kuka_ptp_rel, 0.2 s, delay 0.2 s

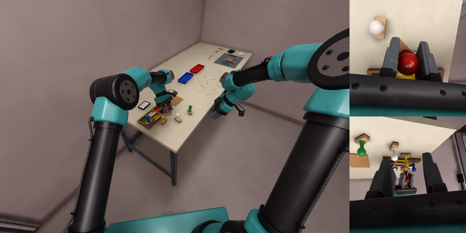R joints 5 23 109 13 42 -90, 554 -288 181, 14 47 -87, -96 27 0, 43. L joints -22 60 65 9 76 62, 667 -45 127, -39 -32 -86, -64 77 0, 26. Camera 50 -10 703, 69 -8 -72, -12 -99 0

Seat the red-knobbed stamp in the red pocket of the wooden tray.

L: PTP_REL {A1 2.10, A2 2.23, A3 -5.69, A4 0.66, A5 0.19, A6 5.31}
L: GRIP(12.2)
